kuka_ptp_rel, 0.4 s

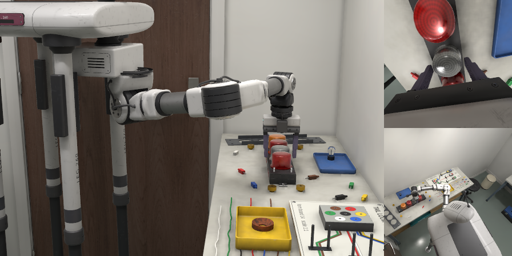R joints 31 100 -88 112 -80 89 -23, 656 194 915, 0 -1 -100, 97 23 0, 76. Torso joints 600. Base. Camera 906 -1405 1389, -31 92 -24, 95 32 0

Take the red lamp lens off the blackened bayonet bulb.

PTP_REL {A1 6.59, A2 -0.19, A3 0.47, A4 1.26, A5 -0.07, A6 0.29, A7 -5.27}
